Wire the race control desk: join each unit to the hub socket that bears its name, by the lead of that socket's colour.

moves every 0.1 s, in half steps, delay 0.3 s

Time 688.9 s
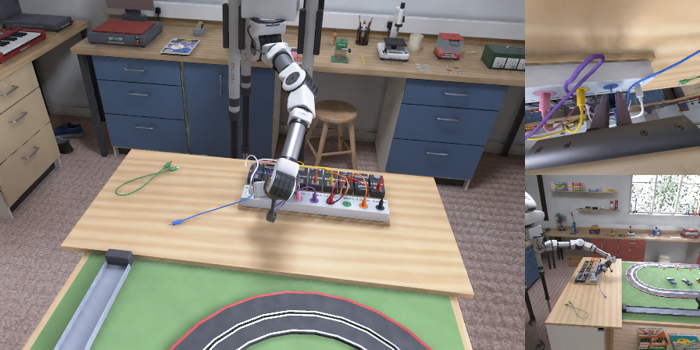C536 R509707509485565575402500481011e534635547

R499494502
hold
hold
R500500500
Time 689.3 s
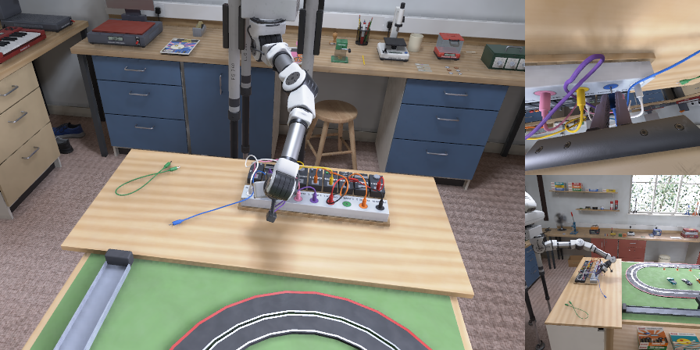C536 R509707509486565574402500481011e535634547

R500504500
R500508500
R500512500
R501512498
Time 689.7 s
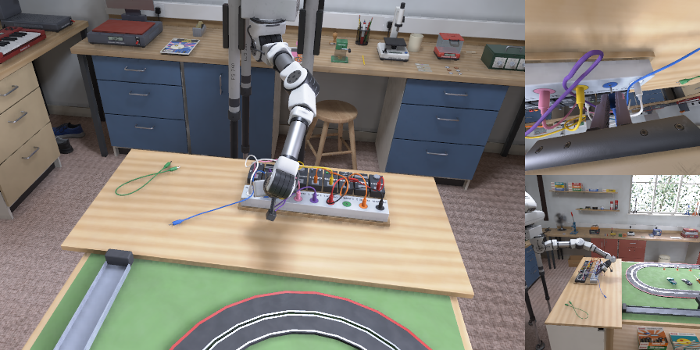C536 R509706509486565574402500481011e536634548

hold
hold
R499508497
hold
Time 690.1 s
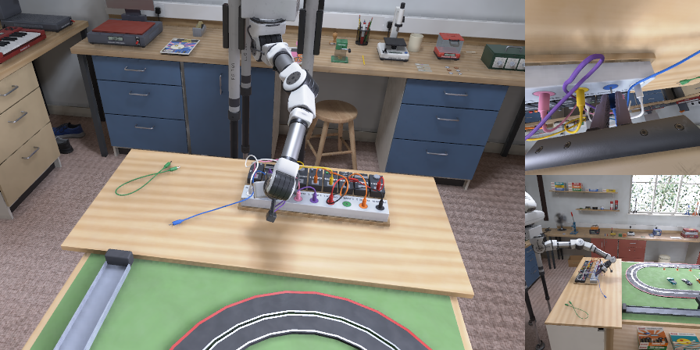C536 R509707509485565575402500481011e535635547

hold
R501500498
R501496498497500501510
R501496498497500501507
hold
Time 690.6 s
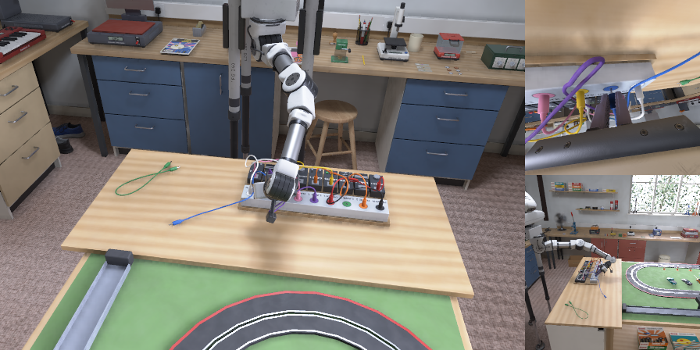C536 R509708509486565575402500481011e535635547

R499496497500500500500
hold
hold
hold
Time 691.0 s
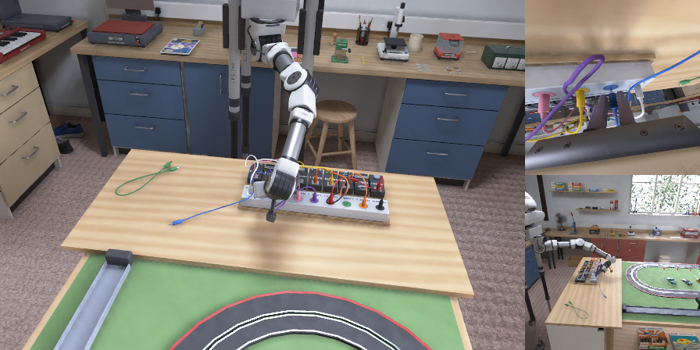C536 R509707509485566574402500481018e535635547

R500498500
R500496500
R500496500
hold
hold
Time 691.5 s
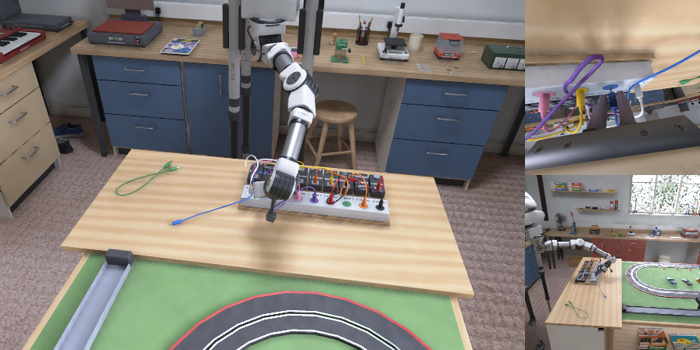C536 R509707509485565574402500481018e535634547

R500500500500500500482
hold
hold
hold
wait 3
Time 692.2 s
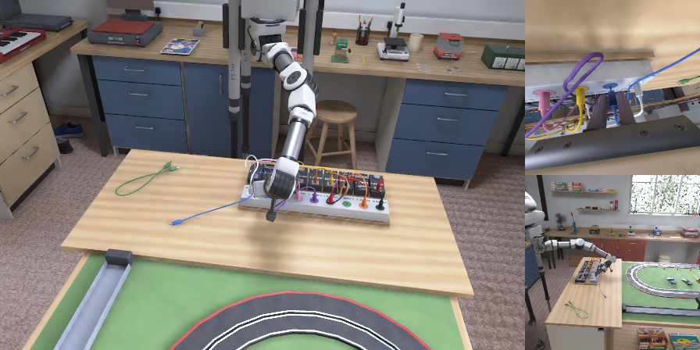C536 R509707509485565574402500481014e535634547

hold
R500514500
R501528498
R501534498
R501530498
R500528500
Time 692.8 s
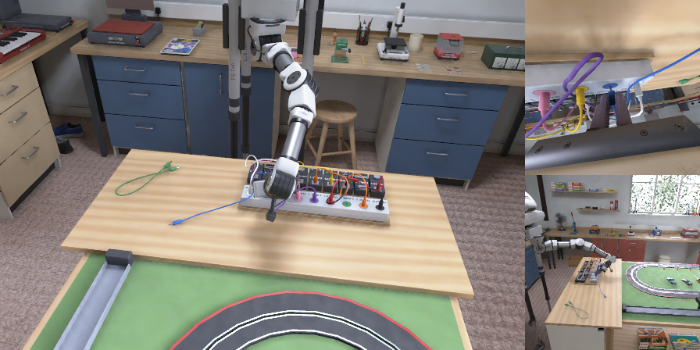C536 R509708509485565574402500481011e534636547

R500520500
R500510500
R500500500
R500498500
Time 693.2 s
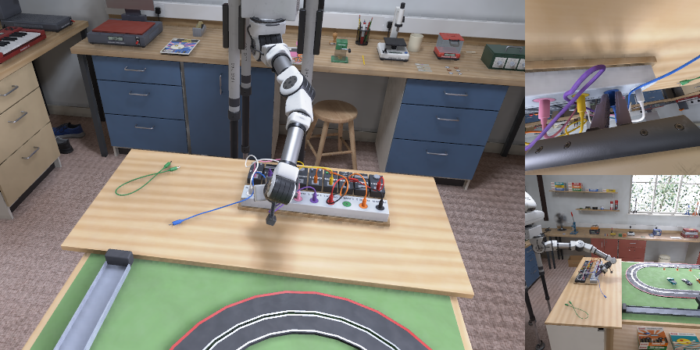C536 R509709509485564575402499481011e533639547

R500496500
hold
hold
hold
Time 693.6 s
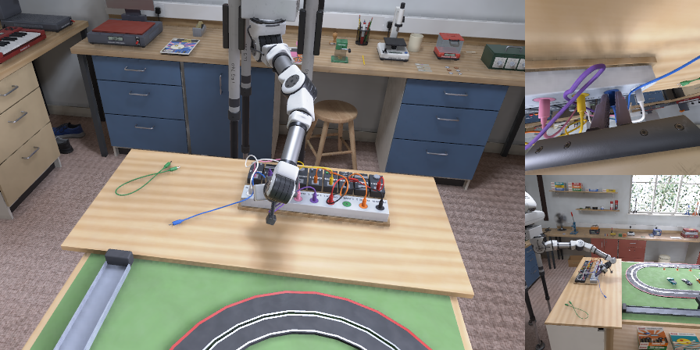C536 R509709509485565575402500481011e535637547

hold
R500494500
R500492500
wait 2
R500492500500500500517
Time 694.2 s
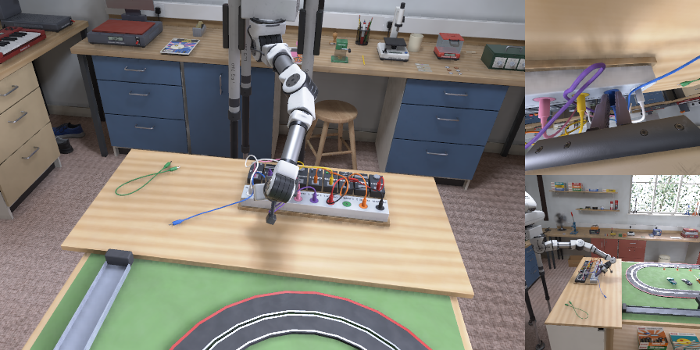C536 R509709509486566574402500481011e535636547

hold
hold
hold
hold
R500500500
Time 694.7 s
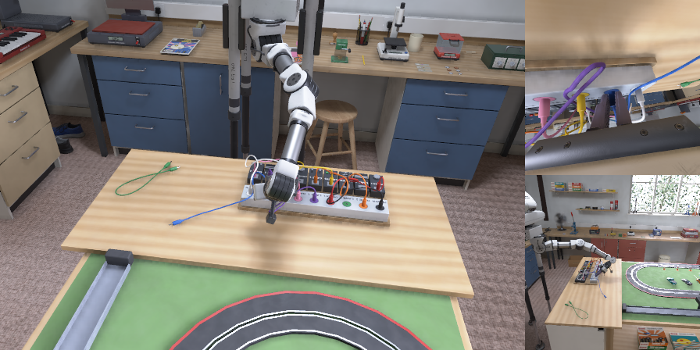C536 R509709509486566574402500481011e535635548

hold
hold
R502490497
R503468488
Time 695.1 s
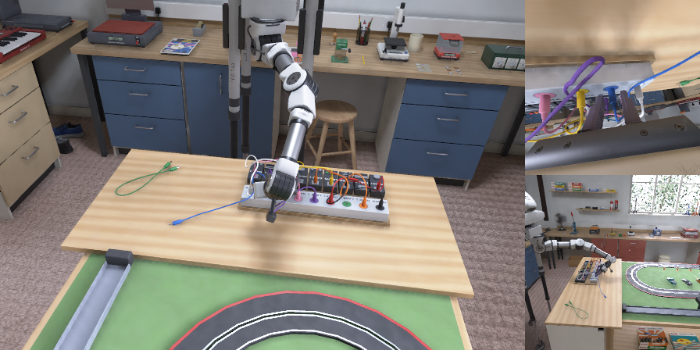C536 R509708509485566574402500481028e535635547

R502438478494506499500
R500408469480516497500
R493390470463530496500
R480386471446540497500
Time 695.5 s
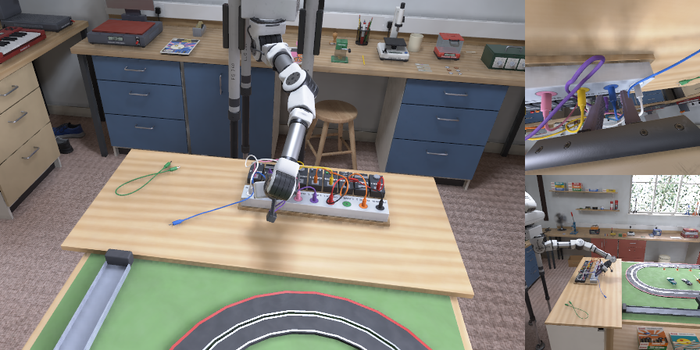C536 R510704507486566574402500481028e534633547

R463398477434550499500e539354548
R447412479430554506500e553390554
R433428482430554513500e569442552
R421440484432554522500e580494542
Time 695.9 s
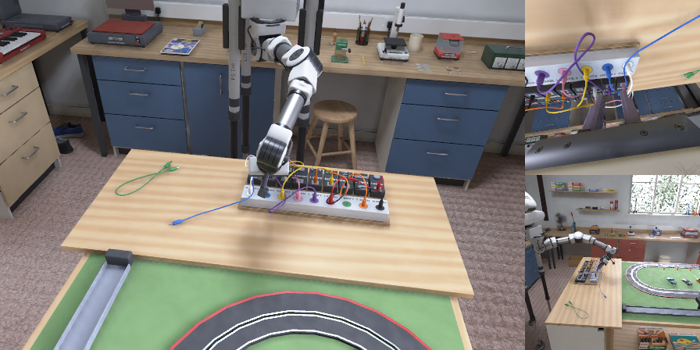C536 R507683501502585553400500503028e539606553

R409466483434554527500e577528531
R398504482435554533500e564544521
R391542482442554537500e549554512
R390570484450550539500e537574502
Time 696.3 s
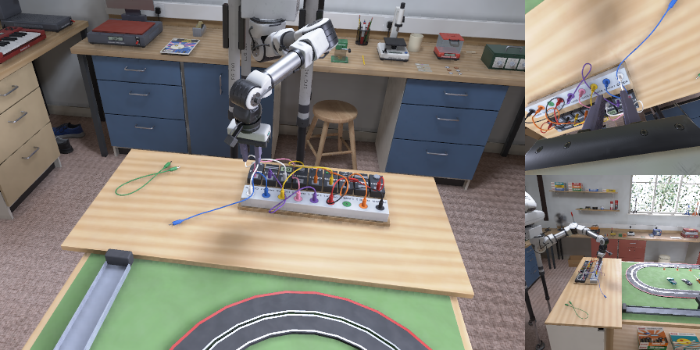C536 R493669498503600506409501541028e554601561

R392584485459546540500
R396594485464542539500
R404598485471538536500
R411604487476534535500
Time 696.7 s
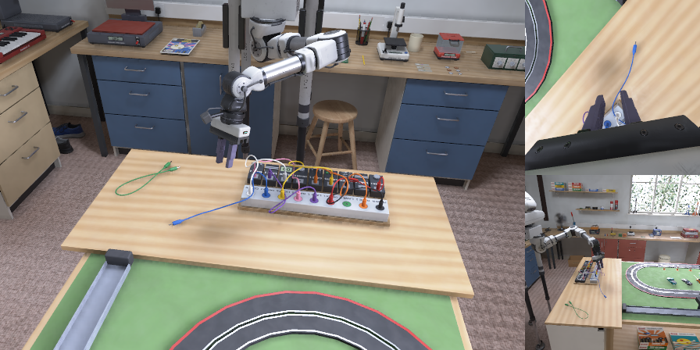C536 R472677495474592471428502570028e561615562

R424608486482526529500
R441608489488516519500
R459592491495508508500
R477570495
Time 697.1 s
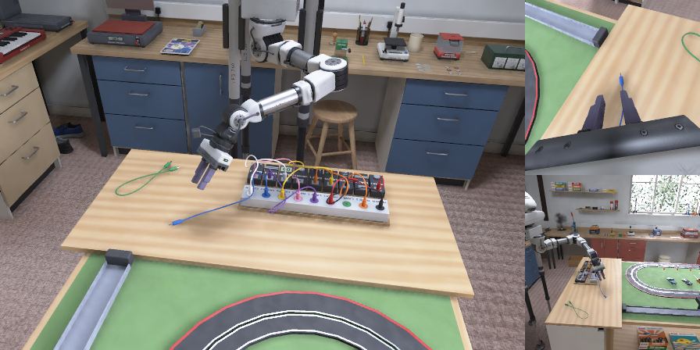C536 R453695492445575464448502585028e560638560

R492544497
hold
hold
R500502500
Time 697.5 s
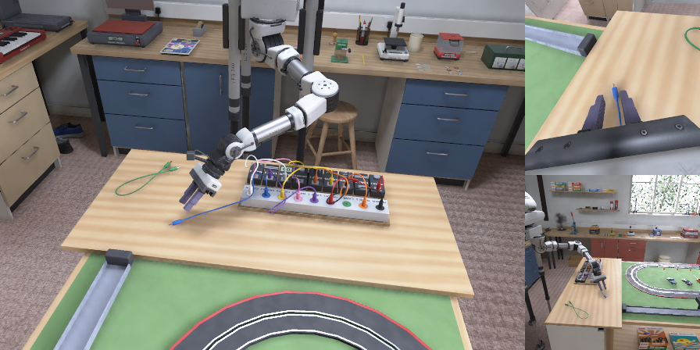C536 R445711490438570465453503588028e556648558

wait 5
R500502500
R500504500
hold
hold
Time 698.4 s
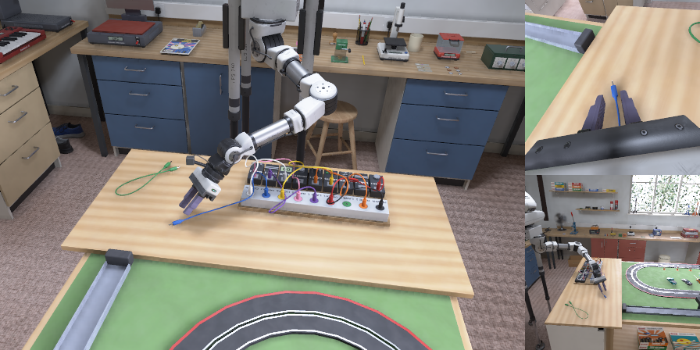C536 R445712490439570465452503588028e555649558

hold
R480516490503498502500
R462532481505496503500
R462540481
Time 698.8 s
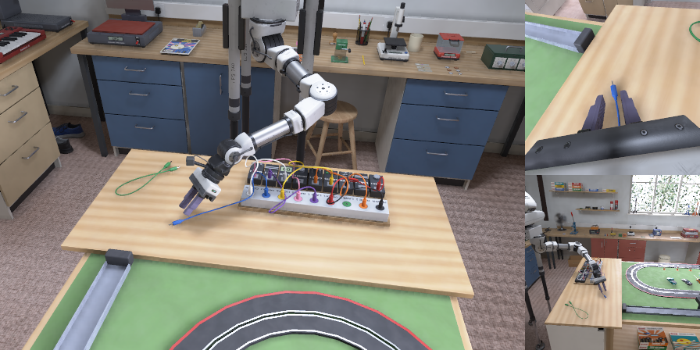C536 R445713490439570465452503588028e555649558

R479534489
R493526496
R497520501
R500516500
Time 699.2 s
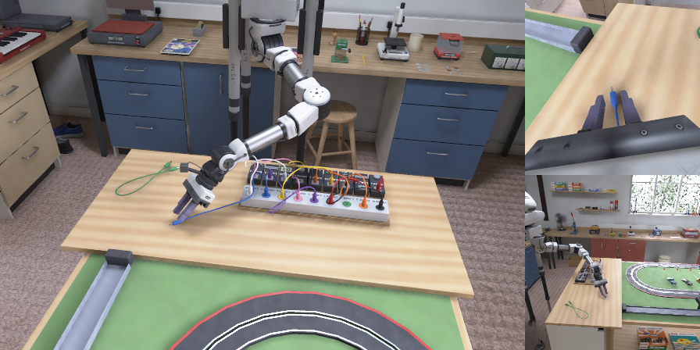C536 R439719487438571465451500587028e548653555

R500510500
R501508498
hold
R501508498501500498500
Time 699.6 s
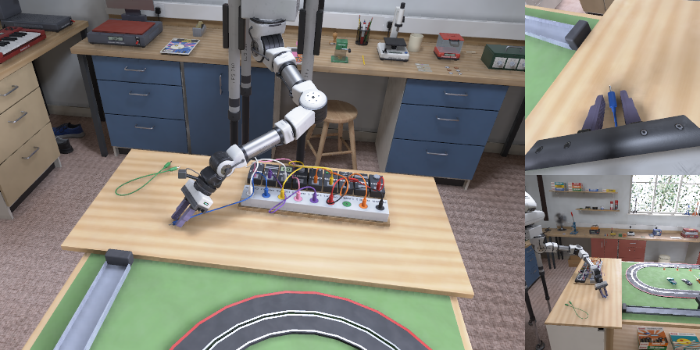C536 R439722487438570465451500587028e547655555

R501508498501500498471
hold
hold
hold
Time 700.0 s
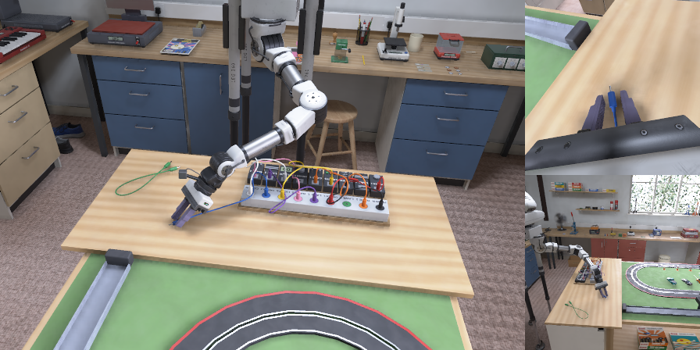C536 R439722487438570465451499587028e547655555

hold
hold
hold
hold
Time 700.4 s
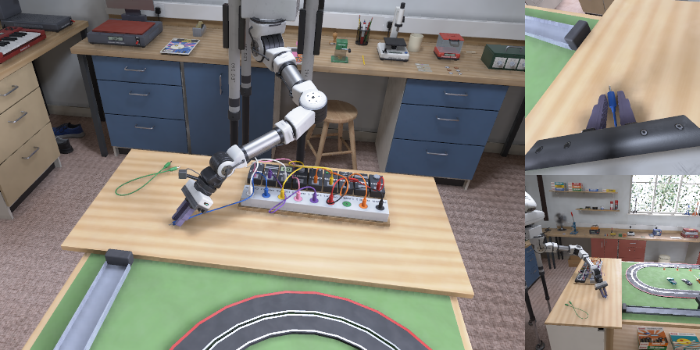C536 R438722487438570466451499587012e547655555

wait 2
R504482498
R509452501499502497500
R520410513503514492500
R539386529508528484500
R556376539511544474500
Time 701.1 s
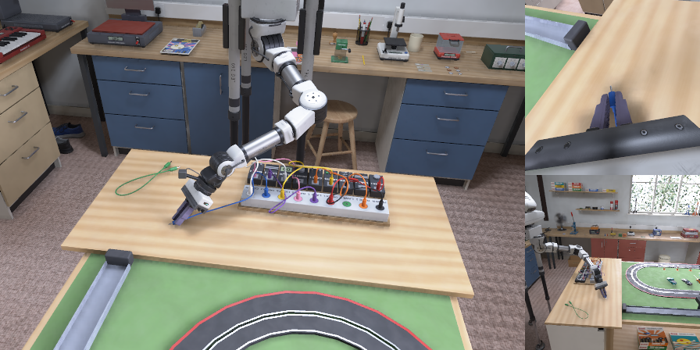C536 R439720487438571465451500587012e549653555

R566382553512558465500
R578388560511570460500
R586392566506576457500
R594398568501578453500
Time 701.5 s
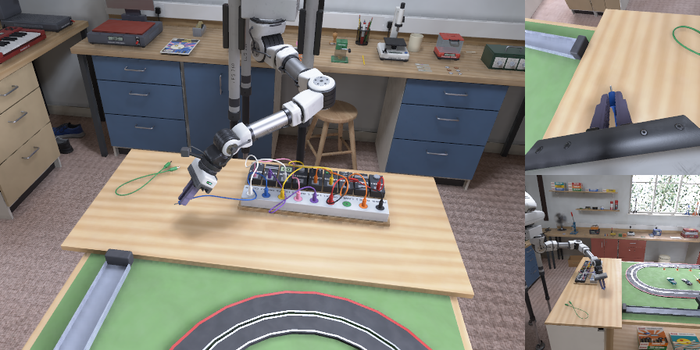C536 R447699492442580482471501596012e554636556

R599404568493580451500
R603410569486582451500
R607418567479584454500
R613436568473584457500
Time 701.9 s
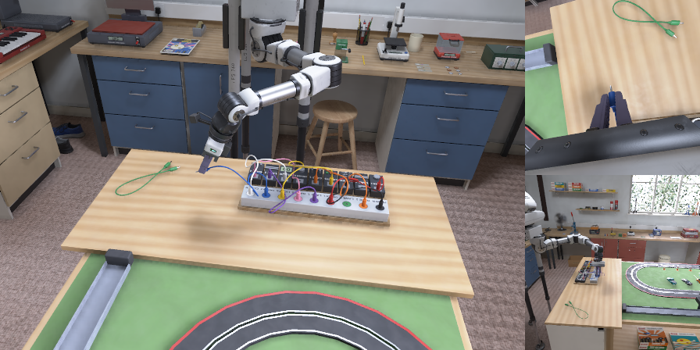C536 R465678505467594506521501598012e556618558

R614458566466584460500
R616492563460584466500
R615522557456586473500
R613550554453584480500
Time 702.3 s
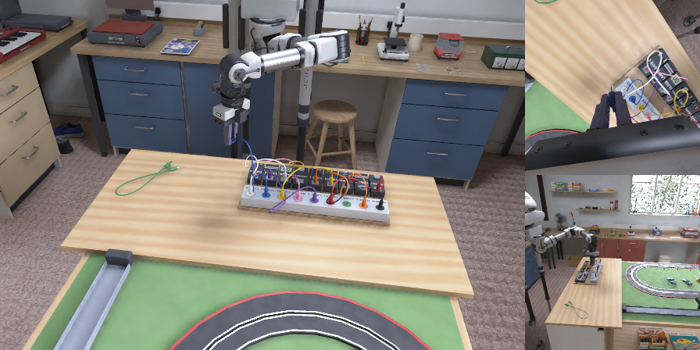C536 R486663519499600498571502570012e566602570

R609562549454580488500
R601572542455574496500
R594576535457572501500
R584584528459568505500
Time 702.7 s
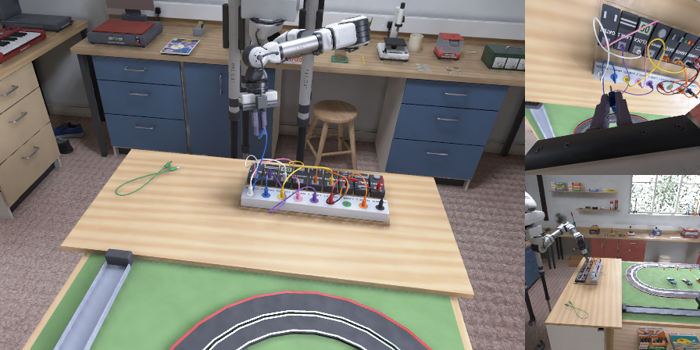C536 R509669530505593464598501518012e588607598

R576592521461562509500
R561598512470548510500e496530620
R546602505480532506500e494482536
R525586501492516502500e501470484
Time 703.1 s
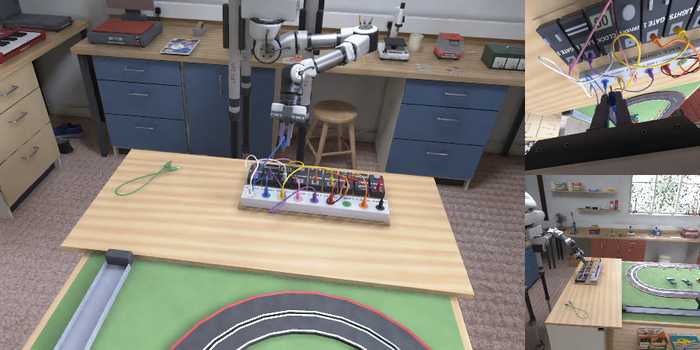C536 R527685536480579442595501469012e599627640

R510562499497506501500e502490473
R503530499e502498482
Re500502493
R501500498
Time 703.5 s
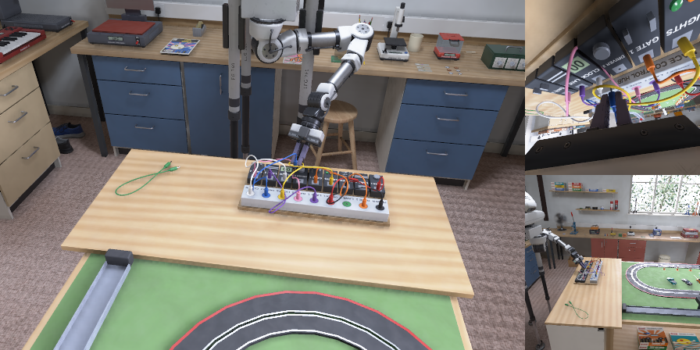C536 R535703537465570438587500451012e599625643

hold
hold
hold
R501508498507500497500
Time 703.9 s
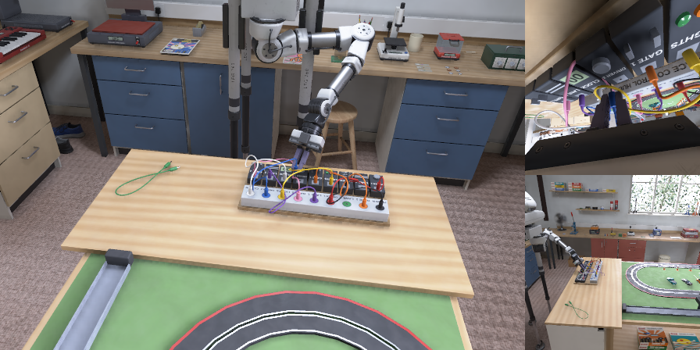C536 R535706537465570438587500451012e599625642

R504516493510500495500e499476457
R510516487e498464454
R515508483504500498500e497460463
R517500484
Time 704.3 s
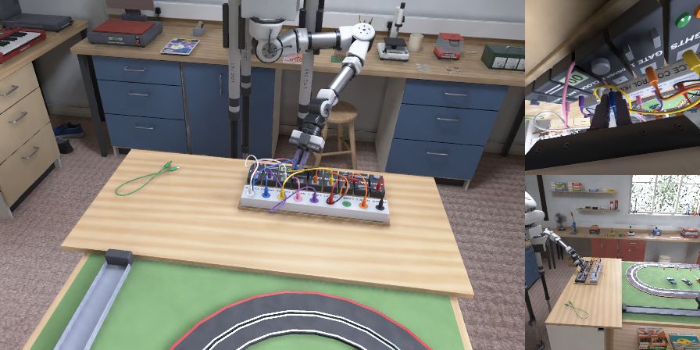C536 R535707536466573440587500451012e599623639

R516498486
hold
R504502498
R500506500
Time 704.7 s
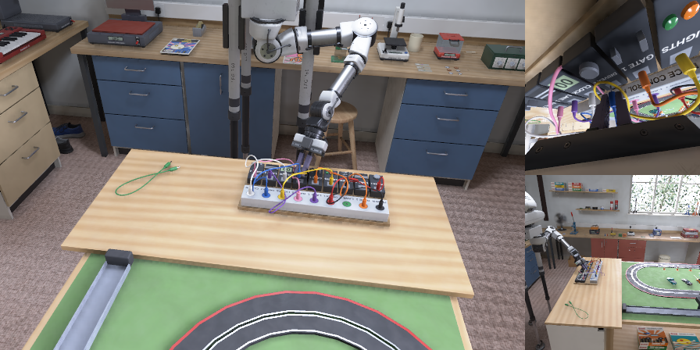C536 R538708533467574442587500451012e598617633

R500510500
R500512500
R500514500
hold
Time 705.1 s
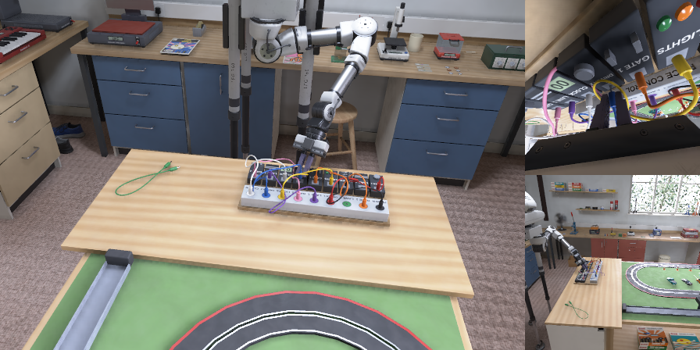C536 R539709533467574442587500451012e598617632

hold
hold
R500514500
R500524500
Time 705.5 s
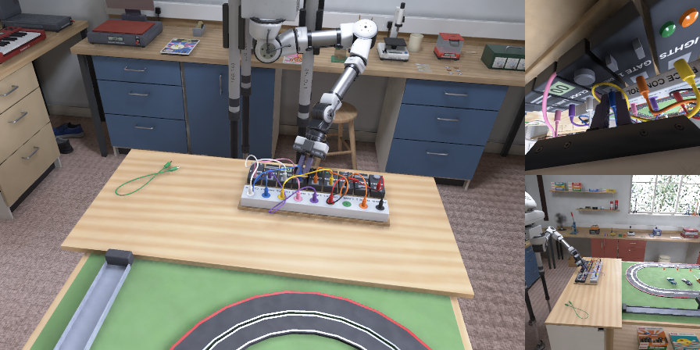C536 R539710533467574441587500451012e599619633

R500530500
R500534500
R498528499
R498524499
R498514499
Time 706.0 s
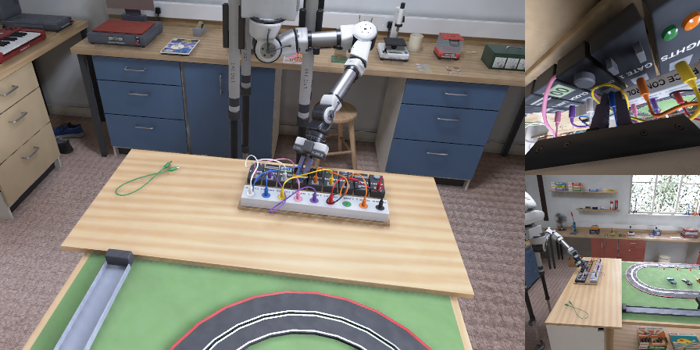C536 R539712533466573440587500451012e599623634

R498504499
R498500499
R498498499
hold
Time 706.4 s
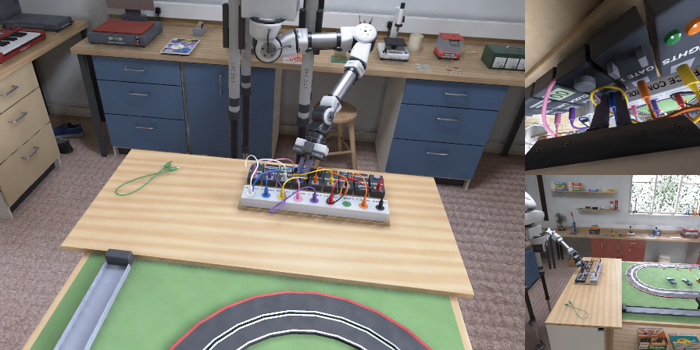C536 R539712533466573440587500451012e599622634

hold
hold
R498500499500500500510
R498500499500500500506
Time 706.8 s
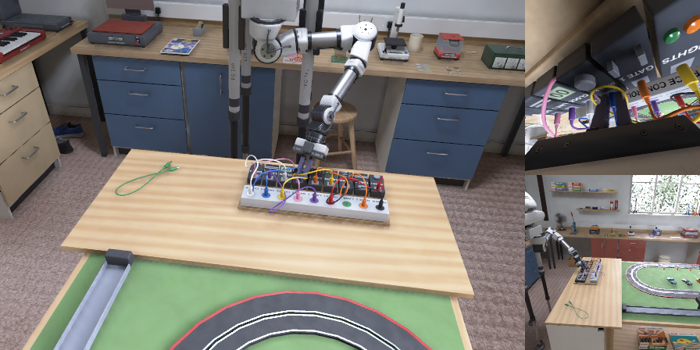C536 R539712533467574441587500451012e599621633

hold
hold
hold
hold
R502498501
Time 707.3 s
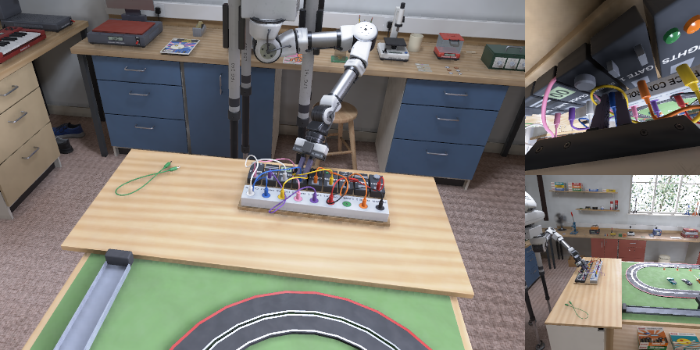C536 R539712533467574441587500451020e599621633

R502494501
R500492500
R500494500
hold
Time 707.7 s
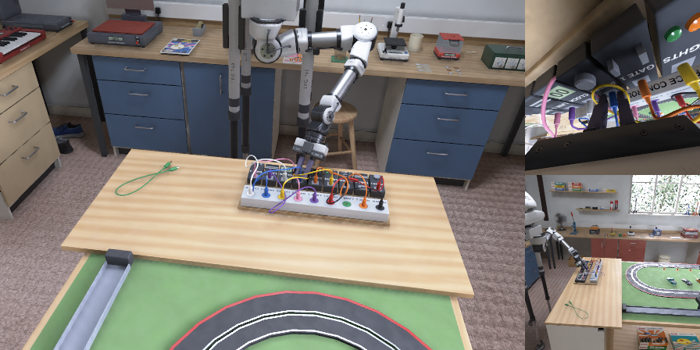C536 R539712533467574441587500451017e599620633

hold
R500500500500500500491
R500500500500500500491
R500500500500500500491
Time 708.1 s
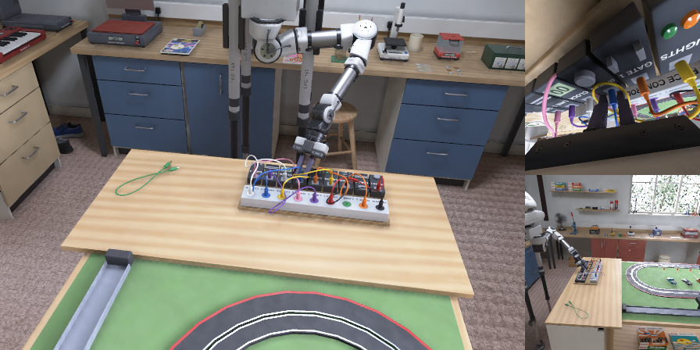C536 R539711533467574441587500451017e599619633

R500500500500500500488
hold
hold
hold
hold
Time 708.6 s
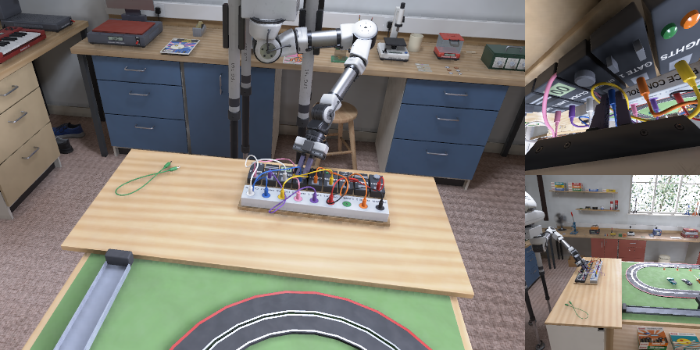C536 R539711533467574441587500451012e599619633

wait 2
R500504500
R500510500
R500518500
R500524500
hold
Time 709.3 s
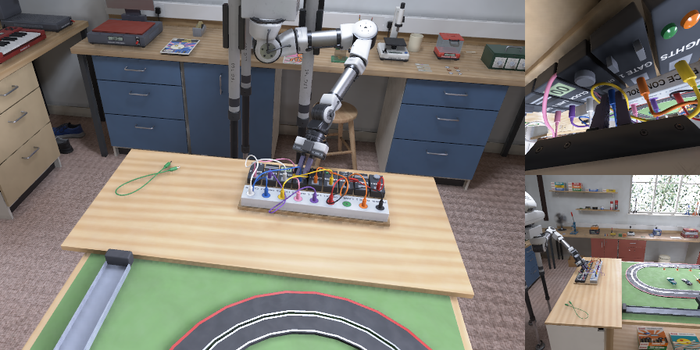C536 R539711533467574441587500451012e599620633

R498522499
R498512499
R498502499
R498500499
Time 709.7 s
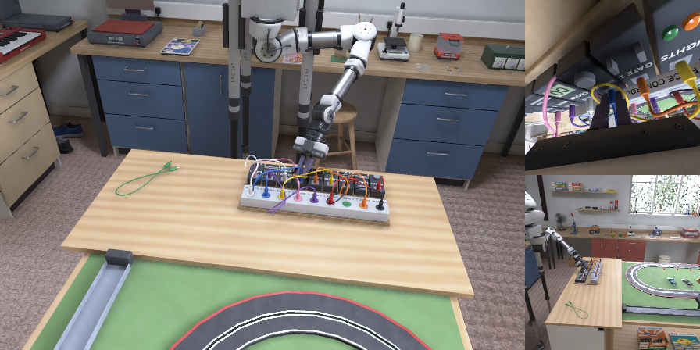C536 R539711533466572440587500451012e599622635

R498498499
hold
hold
R500498500500500500510
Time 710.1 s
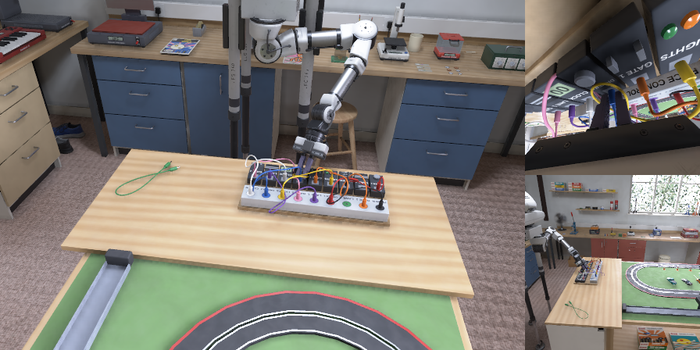C536 R539711533467574441587500451012e599620633

R500498500500500500508
hold
hold
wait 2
R502488504
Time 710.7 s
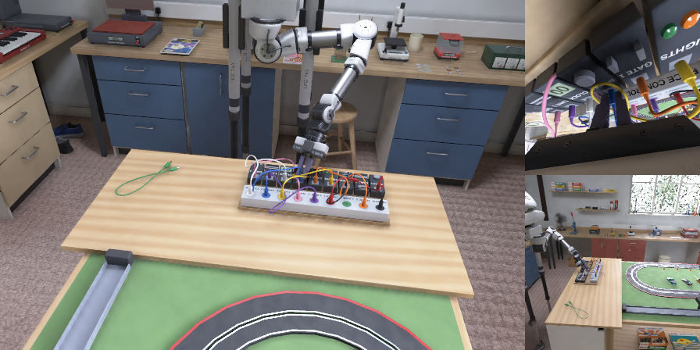C536 R539711533467574441587500451019e599619633

R505464510503500499500
R505458510e488440504
R503476507e495478511
Re504522519
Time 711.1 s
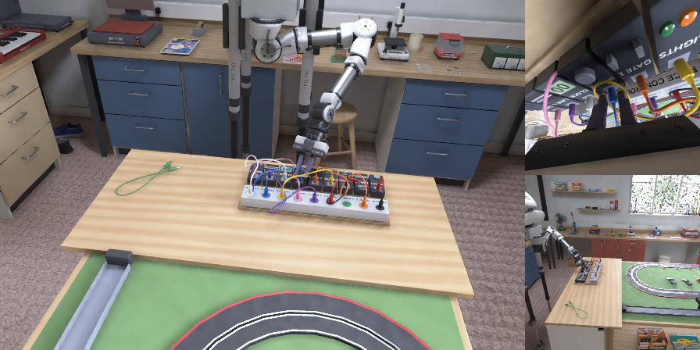C536 R539707534467574442587501451019e598614633

R501480503505500496508e503512518
R500432514518500490500e483438508
R489390521529504483500e472400499
R464376524540510478500e477424481
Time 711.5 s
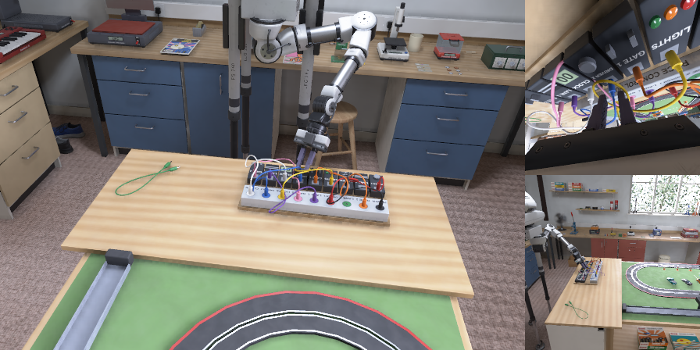C536 R539703535468576443587500452019e598613636

R437384522544516475500e491476447
R415398520546520472500e495504398
R400414518542522470500e489516359
R384432515540522470500e472530322
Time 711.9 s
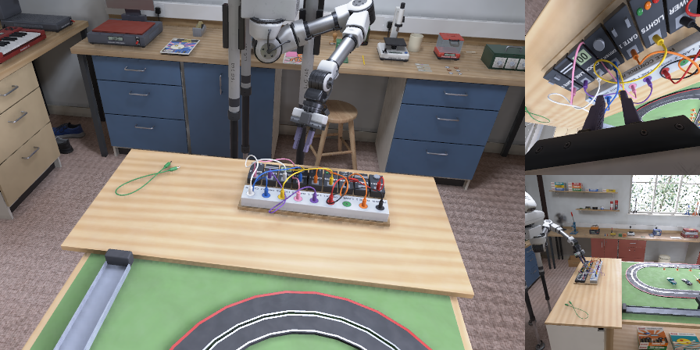C536 R533681539478591465585500447027e593599632

R373452515537520471500e448542300
R367474514535518470500e415530296
R366490515532518471500
R366502515530518471500
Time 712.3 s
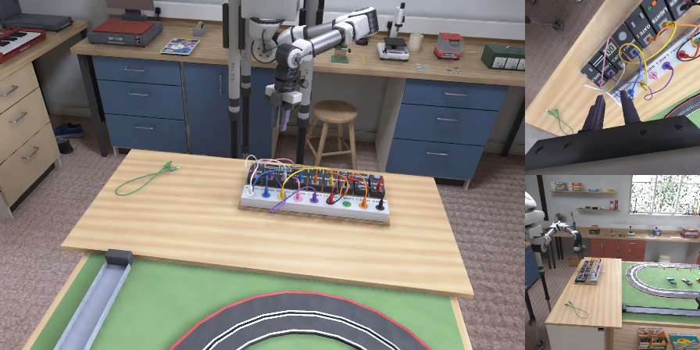C536 R512666543494600494576500435027e588604600

R366514515526516474500
R368530515523514474500
R371544514519514477500
R374552513518514478500
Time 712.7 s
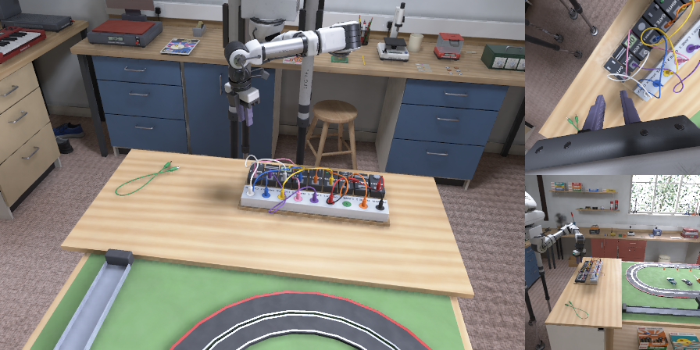C536 R485666547515598514567500426027e562602567

R377558516518512478500e332528438
R380564515516510477500e328534454
R381568513515510479500e332546471
R384572515515510479500
